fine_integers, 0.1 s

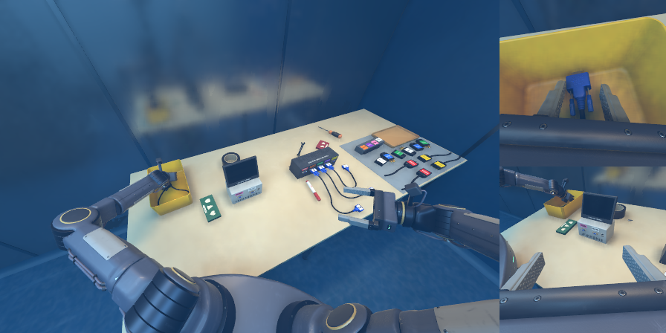R 390 -238 1144, 31 89 -34, 94 -34 -3, 110. L 606 581 876, 65 33 -68, 37 -92 -9, 48. Base. Camera 52 15 1605, 69 12 -71, 17 -99 0
38971,-23809,114412,-17541,-12125,-12049,11000,60561,58148,87555,-26481,-4552,-11119,4795,0,0,0

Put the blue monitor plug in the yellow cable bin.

38973,-23794,114415,-17532,-12126,-12061,11000,60554,58148,87562,-26466,-4529,-11137,4794,-2,2,0
